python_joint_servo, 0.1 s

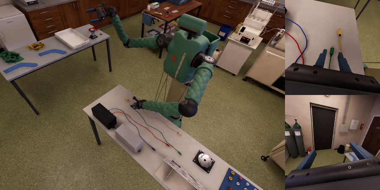R joints 13 60 42 123 -132 71 -1, 602 -718 724, 96 -26 -7, -22 -92 33, 110. L joints 94 22 -134 112 -131 7 28, 598 -98 62, 0 -68 -73, -100 1 -1, 36. Torso joints 852. Base. Camera 1250 609 1326, -49 -44 -75, -73 67 8
right.servo_j([0.225, 1.055, 0.726, 2.147, -2.310, 1.243, -0.014])
right.gripper.move(0.110)
left.servo_j([1.639, 0.387, -2.340, 1.961, -2.286, 0.131, 0.490])
left.gripper.move(0.036)
torso.move(0.852)
base.move(0.000, 0.000, 0.000)

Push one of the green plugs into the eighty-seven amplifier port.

right.servo_j([0.228, 1.060, 0.724, 2.143, -2.307, 1.244, -0.012])
left.servo_j([1.640, 0.388, -2.336, 1.964, -2.274, 0.136, 0.481])
torso.move(0.848)
